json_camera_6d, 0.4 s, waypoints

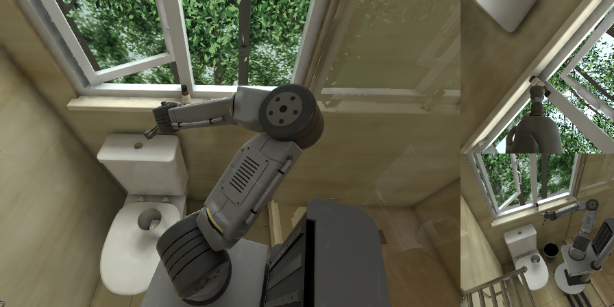R -218 -149 761, -23 -26 94, -79 -51 -34, 40. Camera 1121, 0 -62 -78
{"arm": {"position": [-0.218, -0.149, 0.761], "rotation": [-0.569, 0.818, 0.089, -0.790, -0.513, -0.336], "gripper": 0.040}}

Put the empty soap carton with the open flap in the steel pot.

{"arm": {"position": [-0.095, -0.175, 0.781], "rotation": [-0.689, 0.701, 0.183, -0.723, -0.653, -0.224], "gripper": 0.040}}
